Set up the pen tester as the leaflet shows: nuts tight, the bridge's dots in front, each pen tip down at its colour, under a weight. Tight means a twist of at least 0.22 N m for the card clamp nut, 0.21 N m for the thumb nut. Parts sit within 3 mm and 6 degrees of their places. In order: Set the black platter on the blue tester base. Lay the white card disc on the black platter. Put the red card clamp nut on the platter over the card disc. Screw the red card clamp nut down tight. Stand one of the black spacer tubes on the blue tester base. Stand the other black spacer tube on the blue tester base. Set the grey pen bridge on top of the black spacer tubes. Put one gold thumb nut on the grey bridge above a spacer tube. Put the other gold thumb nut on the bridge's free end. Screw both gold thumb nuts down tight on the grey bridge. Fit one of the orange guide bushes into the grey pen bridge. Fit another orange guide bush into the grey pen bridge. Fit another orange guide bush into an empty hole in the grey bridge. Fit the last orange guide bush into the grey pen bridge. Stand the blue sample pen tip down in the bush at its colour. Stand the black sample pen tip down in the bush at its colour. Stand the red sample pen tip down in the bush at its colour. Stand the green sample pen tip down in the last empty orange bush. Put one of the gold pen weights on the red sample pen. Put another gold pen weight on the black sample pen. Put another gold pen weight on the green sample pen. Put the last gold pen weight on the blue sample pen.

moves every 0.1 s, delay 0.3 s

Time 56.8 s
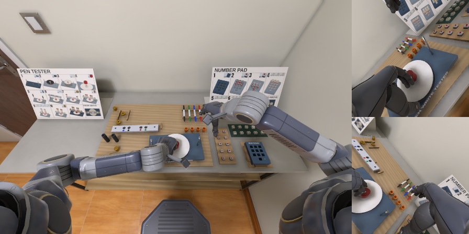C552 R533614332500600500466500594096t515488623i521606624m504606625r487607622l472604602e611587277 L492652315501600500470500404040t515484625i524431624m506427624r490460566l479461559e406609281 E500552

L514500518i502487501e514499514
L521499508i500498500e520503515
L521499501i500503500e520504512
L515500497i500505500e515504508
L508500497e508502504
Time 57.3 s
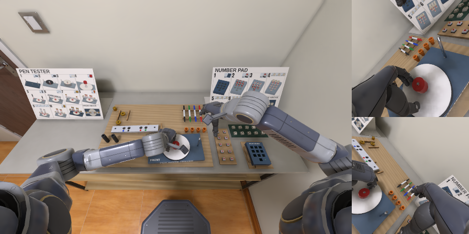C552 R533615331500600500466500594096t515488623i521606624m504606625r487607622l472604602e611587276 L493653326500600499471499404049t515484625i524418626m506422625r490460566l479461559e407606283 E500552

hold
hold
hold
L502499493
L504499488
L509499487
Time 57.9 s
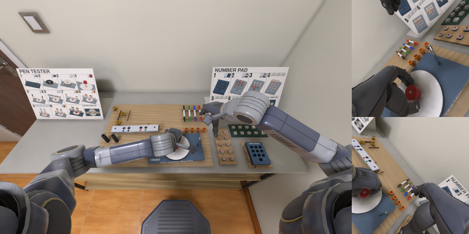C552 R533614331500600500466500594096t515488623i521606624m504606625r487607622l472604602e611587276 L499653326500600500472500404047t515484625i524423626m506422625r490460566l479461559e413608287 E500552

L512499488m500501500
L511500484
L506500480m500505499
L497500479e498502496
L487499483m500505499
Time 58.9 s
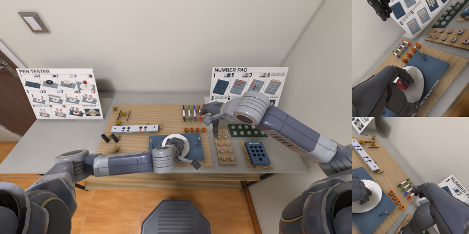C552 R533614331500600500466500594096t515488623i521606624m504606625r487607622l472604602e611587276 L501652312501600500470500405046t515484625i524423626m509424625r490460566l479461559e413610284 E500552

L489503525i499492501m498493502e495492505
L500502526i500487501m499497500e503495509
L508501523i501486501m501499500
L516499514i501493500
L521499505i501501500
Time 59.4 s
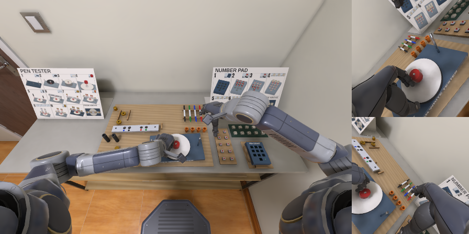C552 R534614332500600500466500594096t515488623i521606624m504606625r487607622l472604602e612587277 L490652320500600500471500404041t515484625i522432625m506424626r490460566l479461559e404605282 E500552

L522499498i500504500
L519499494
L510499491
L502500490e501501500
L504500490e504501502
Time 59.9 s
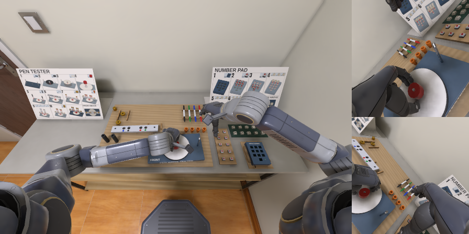C552 R533614331500600500466500594096t515488623i521606624m504606625r487607622l472604602e611587276 L498652326500600499471499404047t515484625i524421626m507423626r490460566l479461559e412606288 E500552

L510499489e510503504
L511499484m500503499e511505501
L507500480m500504499e506505498
L497500479m499505499e497503494
L487499483m499504499e488501491
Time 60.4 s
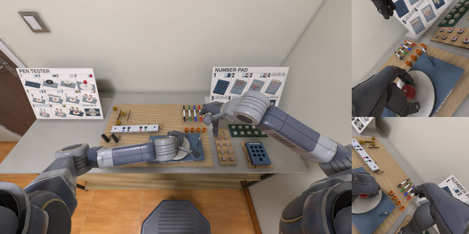C552 R534614331500600500466500594096t515488623i521606624m504606625r487607622l472604602e611587276 L503652321500600500472500404048t515484625i523422626m507419626r490460566l479461559e416608289 E500552

L479500492m499503499e480497490
L473500501e475492490
L469502509e474489490
R498500501 L471504514m498494502e476489491
L479504520m499491503e485491497
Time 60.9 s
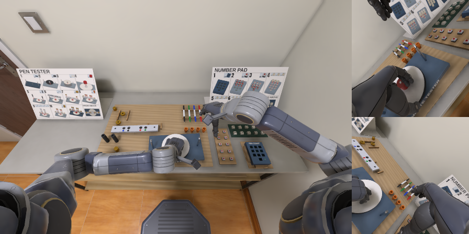C552 R533614331500600500466500594096t515488623i521606624m504606625r487607622l472604602e611587276 L500652312501600500470500404045t515484625i523422626m507426624r490460566l479461559e413609286 E500552

L489503525i500491501m499494502e494493503
L498502526i501486502m500498501e502495507
L507501523i502484502m501500500e509497511
L516500515i501491500
L522499506i500500499
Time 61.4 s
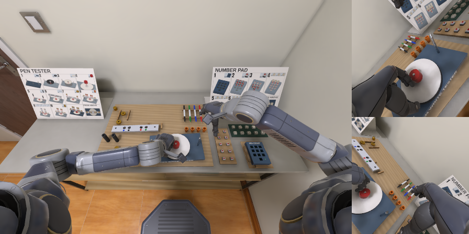C552 R534614332500600500466500594096t515488623i521606624m504606625r487607622l472604602e612587277 L490652320500600500471500404041t515484625i522433624m505423625r490460566l479461559e404604283 E500552

L519499499i500504500
L513499497i500505500
L506500497
hold
hold
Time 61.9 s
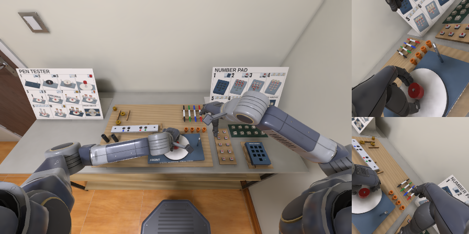C552 R533614331500600500466500594096t515488623i521606624m504606625r487607622l472604602e611587276 L497652326500600499471499404048t515484625i524420625m506422625r490460566l479461559e411605289 E500552

hold
L500499499t500495500i500505500m500505500
hold
Lt500495500i500506500m500505500
Lt500495500i500506500m500505500
Lt500495500i500506500m500505500
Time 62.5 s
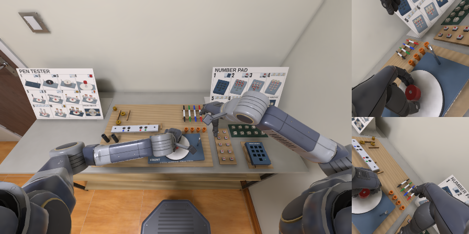C552 R533614331500600500466500594096t515488623i521606624m504606625r487607622l472604602e611587276 L499653325500600500472500404044t515483625i524424626m506424625r490460566l479461559e413605289 E500552

Lt500500499i500506500m500505500
Lt501493498i499503499m500503499
Lt502480495i499508498m500508497r500499498l500499498
Lt503469491i498513496m499513495r500500497l501500497
Lt503468489i498515495m499514494l501500497
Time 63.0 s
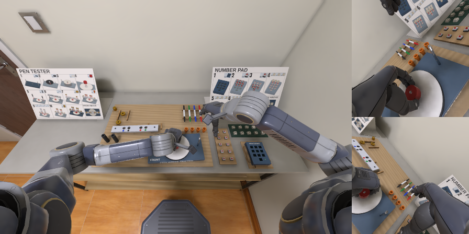C552 R533614331500600500466500594096t515488623i521606624m504606625r487607622l472604602e611587276 L499652326500600500472500404033t515479625i524432626m506430626r490460566l479461559e413605289 E500552

L499499500500503500500t503468489i498516495m499516494r500500497l501500497
L498499501500509500500r500500497
L498499501500513500500l500500498e487487503
L498499500500515500500m500514494r499500497l500500498
L499499500500515500500
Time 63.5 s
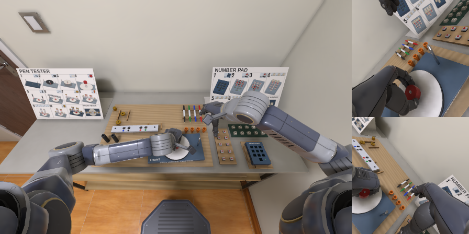C552 R533614331500600500466500594096t515488623i521606624m504606625r487607622l472604602e611587276 L499653325500600499468499405029t515476624i524433625m505431625r491460562l479461555e412605289 E500552

L499499500501515500500t498468489r500499497l500499498
L500499499501516499500
L500499499500516499500t494468489
L500499499500512500500m501513495r499499499l500499499e493483507
L500499499500506500500
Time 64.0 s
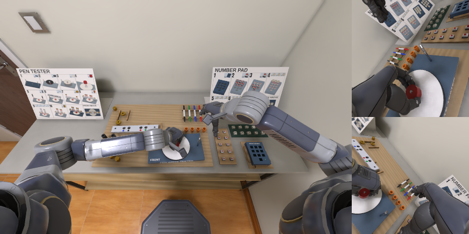C552 R533614331500600500466500594096t515488623i521606624m504606625r487607622l472604602e611587276 L499653326500600500444500417028t521476624i524433625m505433625r490460558l479460552e406599290 E500552

Lt493469489r500499499l500499499
hold
Lt491469489r500498499
hold
hold
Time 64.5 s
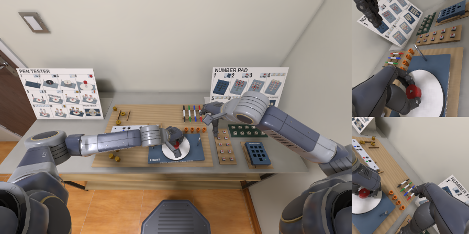C552 R533615331500600500466500594096t515488623i521606624m504606625r487607622l472604602e611587276 L499653326500600499433499425028t521476624i524432625m505433625r490458556l478459551e403593292 E500552

hold
Lt491469488
hold
L500499499
hold
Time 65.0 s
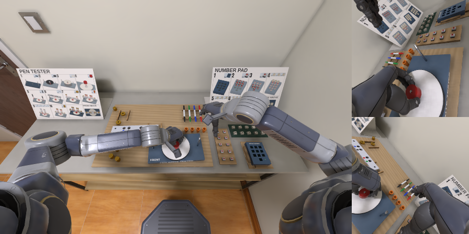C552 R533615331500600500466500594096t515488623i521606624m504606625r487607622l472604602e611587276 L499653326500600499433499425028t519476624i524432625m505433625r490457556l478458551e403593292 E500552

Lt497477493i498512496m501510496
Lt498492498i499504499m500504499
Lt500501500i500499500m500499500
Lt500502500i500498500m500498500
Lt499502500i500497500m500497500
Lt499503500i500496500m500496500
Lt498507500i500493500m500492500r500502504l500501504
Lt498505500m501494500l500501503
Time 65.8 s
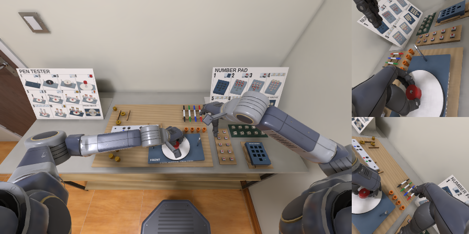C552 R533615331500600500466500594096t515488623i521606624m504606625r487607622l472604602e611587276 L499653326500600500433500426033t518479625i524430625m505431625r490457556l478458551e403593292 E500552

Lt498502500r500502507l501502506
Lr500500504l500501503
L500500499500499500500r500500504l500500503
L500500499500492500500l500500502
L500499499500484500500r500500502
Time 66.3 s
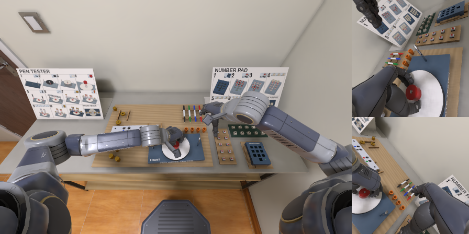C552 R533615331500600500466500594096t515488623i521606624m504606625r487607622l472604602e611587276 L499653326500600500433500426047t516485625i524423625m506423625r490459560l478460555e403593292 E500552

L500499498500480500500
L500500499501480500500r500501501l501500501
L500500499501480500500r500501501
L499499499500482500500e516512501
L499499499500489501500
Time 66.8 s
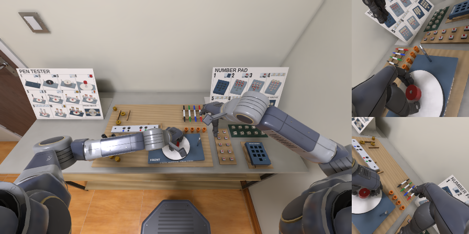C552 R533615331500600500466500594096t515488623i521606624m504606625r487607622l472604602e611587276 L499653325500600499449499414046t515484625i524423625m506423625r490459565l478461558e407599290 E500552

L500500499500496501500
L500500499
hold
hold
hold
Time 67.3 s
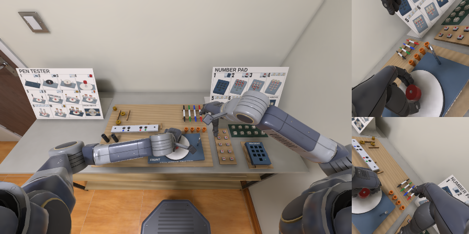C552 R533614331500600500466500594096t515488623i521606624m504606625r487607622l472604602e611586276 L499652325500600500472499404046t515484625i524423625m506423625r490460566l479461559e413605289 E500552

Lt500494500i500505500m500505500
hold
Lt500495500i500505500m500505500
Lt500495500i500505500m500505500
Lt499500500i500505500m500505500
Lt500501500i500505500m500505500
Lt500493499i499503499m500503499
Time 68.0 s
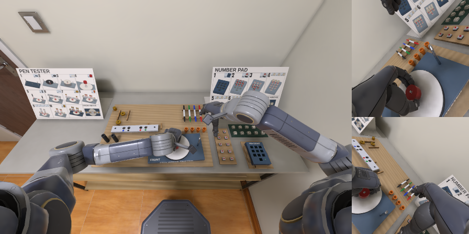C552 R533614331500600500466500594096t515488623i521606624m504606625r487607622l472604602e611587276 L499652325500600499472499404036t515479625i524428625m506428625r490460566l479461559e413605290 E500552

Lt501480495i499507498m500507497r500499498l500500498
Lt503469490i498512496m500512495r500500497
Lt503467489i498514496m500514494r500500497l500500497
L499499500500503500500i498515495m500515494r500500497
L499499500500508500500r500500497l501499498
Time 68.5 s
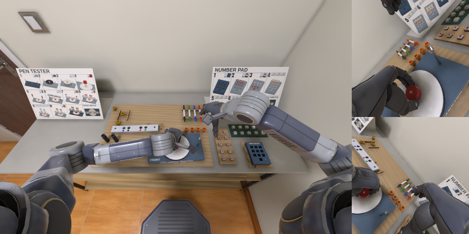C552 R533614331500600500466500594096t515488623i521606624m504606625r487607622l472604602e611587276 L499652325500600499472499404031t515478625i524432625m506431625r490460565l479461559e413605290 E500552

L499499500500512500500r500500497l501499498
L499499500500513499500t500468489i498515496r500500497l500499498
L499499500501513499500
L500499499501513500500t497468489m499513495r500499497l500500498
L500499499500514500500e491484505
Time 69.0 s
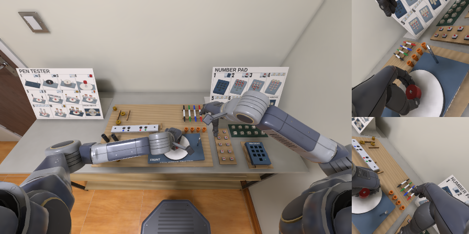C552 R533614331500600500466500594096t515488623i521606624m504606625r487607622l472604602e611587276 L499652326499600499462499407029t518477625i524432625m506432625r490460560l479460555e410603290 E500552

L500499500500514500500t495468488m500512495l500499498
L500499499500514500500t495468489i498517495r499499499
L500499499500513499500
L501499499500510499500
L501499499500506500500t493469489m500510496r500498499
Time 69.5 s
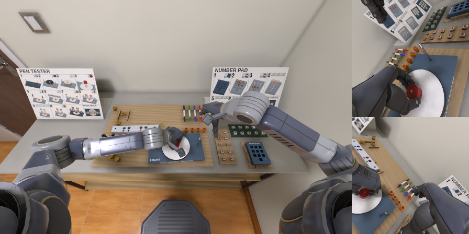C552 R533615331500600500466500594096t515488623i521606624m504606625r487607622l472604602e611587276 L498653326499600500441499419029t520476624i524431625m505434624r491459557l479459552e405597291 E500552

hold
hold
Lt495476492i499513496m501507497
Lt498492498i500505499m501503499
Lt500501500i500499500m500499500r500501500
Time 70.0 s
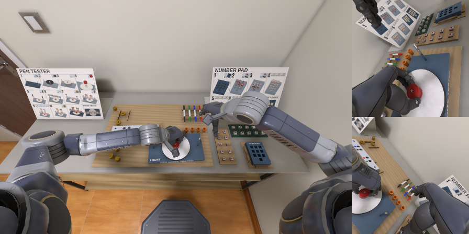C552 R534615331500600500466500594096t515488623i521606624m504606625r487607622l472604602e611587276 L498653326500600500430500428028t520476624i524431626m505435624r490457556l478458551e403592292 E500552

Lt500502500i499498500m500498500
Lt499502500i499496500m500496500
Lt499503500i500495500m500496500
Lt497506500i500494500m500491500r500502503l500502504
L499500499t496505500m501492501r500502506l500501503
Lt496502500i500498500r500501505l501502506
Ll501501504
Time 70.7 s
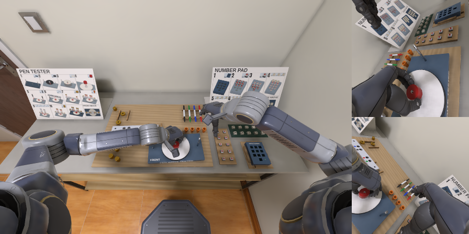C552 R533615331500600500466500594096t515488623i521606624m504606625r487607622l472604602e611587276 L498652326500600500430500429037t520480625i523426626m505431625r490458556l478458551e403592292 E500552

Lr500500502l501501504
L500498499r500500502l500500502
L499495499r500500502
L497487499r500500502l500500501
L492478500500499500500r500500502e492485503
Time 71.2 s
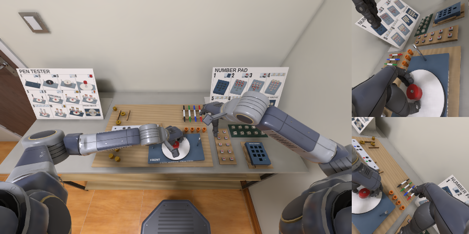C552 R533615331500600500466500594096t515488623i521606624m504606625r487607622l472604602e611587276 L498653326500600500430500429047t516484625i524422626m506423626r490459562l479461557e403592292 E500552

L482471502500497500500r500500502e484480498
L472467503500496500500e477477491
L464465503500494500500e472475484
L459468503500492500500e470476478
L454479505500492500500e470481470
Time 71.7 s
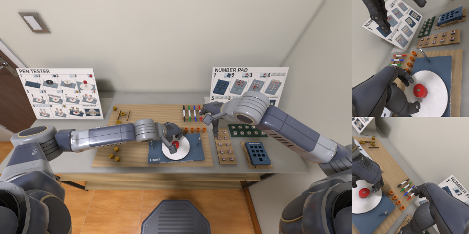C552 R533614331500600500466500594096t515488623i521606624m504606625r487607622l472604602e611587276 L494644327500600500431500427047t516484625i524422626m506423626r490460565l479461560e399587292 E500552

L450492506500491500500e472487464
L448502506500490500500
L447509506500490501500
L448511506500490501500
L448511505499491500500e487493464
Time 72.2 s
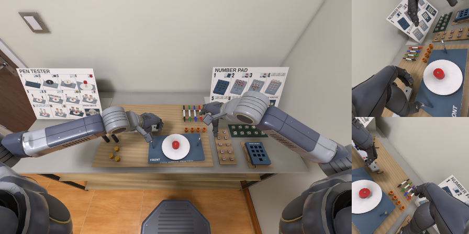C552 R533614331500600500466500594096t515488623i521606624m504606625r487607622l472604602e611587276 L471631330500600500443500418047t516484625i524422626m506423626r490460566l479461560e383576278 E500552

L448512505500492500500e490490468
L449511506500492500500
L452510505500493500500
L456509505500495501500
L463509504500497501500
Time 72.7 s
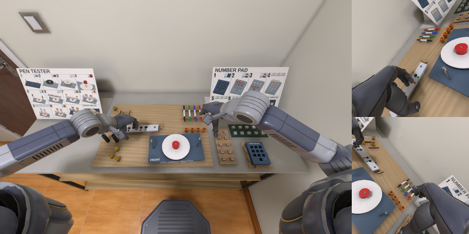C552 R534614331500600500466500594096t515488623i521606624m504606625r487607622l472604602e612587276 L443636333500600500458500409047t516484625i524422626m506423626r490460566l479461560e374573257 E500552

L471508503e499496493
L480507502500499500500e499497496
L488506500e500499499
L495503499
hold
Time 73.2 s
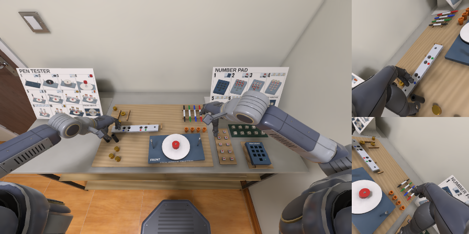C552 R534614331500600500466500594096t515488623i521606624m504606625r487607622l472604602e612587276 L421642336500600499465499406047t516484625i524422626m506423626r490460566l479461560e373570247 E500552

hold
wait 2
L501500500
L502500500
hold
hold
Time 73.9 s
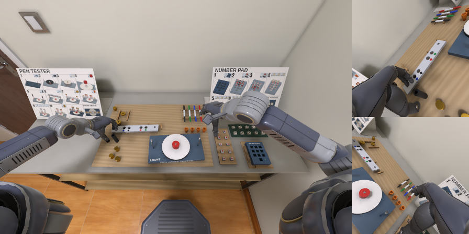C552 R534614331500600500466500594096t515488623i521606624m504606625r487607622l472604602e612587276 L417644337500600499466499406047t516484625i524422626m506423626r490460566l479461560e372570246 E500552

hold
L501507499t499495500i500505500m500505500
L502515499
L501516499t500495500i500505500m500505500
L501513499t500493499i500503500m500503499r500500499
L501507499t500498500i500501500m500501500r500501500
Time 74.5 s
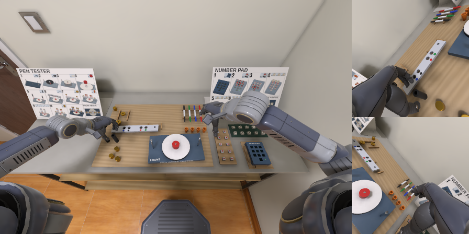C552 R534614331500600500466500594096t515488623i521606624m504606625r487607622l472604602e612587276 L418645337500600499466499406044t515483625i524424626m506424626r490460566l479461560e373571247 E500552

Lr500500501
Lr500500501
hold
hold
hold
L499499499
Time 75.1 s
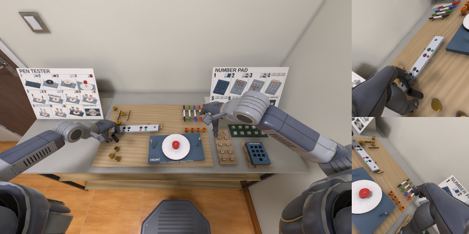C552 R534614331500600500466500594096t515488623i521606624m504606625r487607622l472604602e612587276 L418651337500600499466499406034t515477625i524428626m506429626r490460566l479461560e374575247 E500552

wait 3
Lt500494500i500506500m500505500
hold
Lt500494500i500506500m500506500
Lt500495500i500506500m500506500
Lt500495500i500506500m500506500
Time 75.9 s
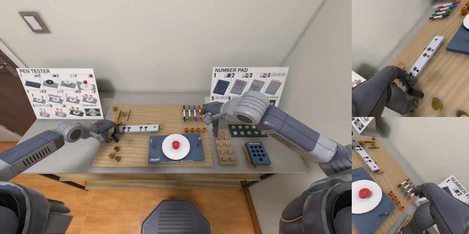C552 R534614331500600500466500594096t515488623i521606624m504606625r487607622l472604602e612587276 L418651337500600499466499406028t515474625i524432626m506431626r490460566l479461560e373575247 E500552

Lt500495500i500506500m500506500
Lt500495500i500506500m500506500
Lt500497499i500502499m500502499
Lt501491497i499503498m500503498r500500498l500500499
L500500499t501486495i499505498m500504497r500500497l501500497
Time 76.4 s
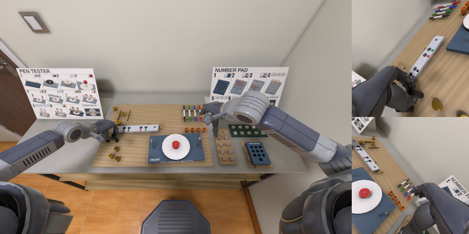C552 R534614331500600500466500594096t515488623i521606624m504606625r487607622l472604602e612587276 L418651337500600499466499406013t515468625i524440626m506440626r490460566l479461560e373575247 E500552

L500498499t501486495i499506498m500506497r500500497
L500496499t501487496i499508498m500507497r500500497l501499497
L500492499r500500497
L501488499r500500497l500500498
L506485499r500500497l500500498
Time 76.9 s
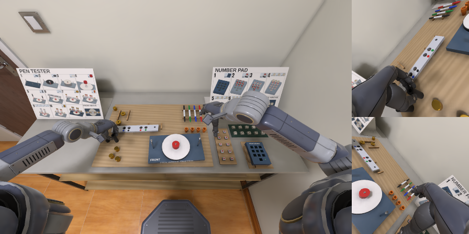C552 R534614331500600500466500594096t515488623i521606624m504606625r487607622l472604602e612587276 L418650337500600499466499406011t515466624i524440626m506440625r490460563l479461557e373575247 E500552

L514484498
L525484497r500499497l500499498e500496510
L538485496e502502516
L547486496e505511521
L550486495500499500500r499499499l500499498e508515526
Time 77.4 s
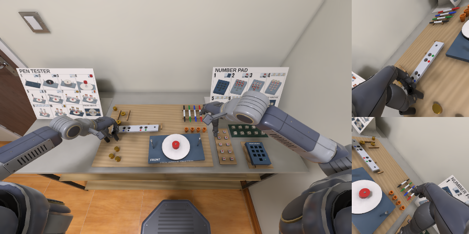C552 R534614331500600500466500594096t515488623i521606624m504606625r487607622l472604602e612587276 L422644336500600500466500406011t515466624i525441626m506440625r490460559l479460554e373572247 E500552

L551487494e510515531
L551487495500499500500e513514536
L551486495r500499499e517513540
L551486495500499500500e521511544
L551487495501499500500e526510546
